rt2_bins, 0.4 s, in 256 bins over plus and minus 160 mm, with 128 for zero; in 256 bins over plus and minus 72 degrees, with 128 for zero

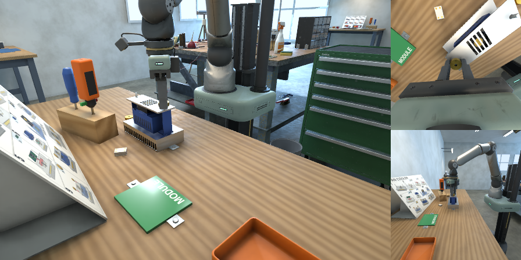R 531 247 124, 0 0 -100, -61 -79 0, 27. Base. Camera 874 744 321, -61 -67 -42, -73 68 -2

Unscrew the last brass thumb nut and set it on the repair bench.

0 128 128 128 127 128 220 255 128 128 128
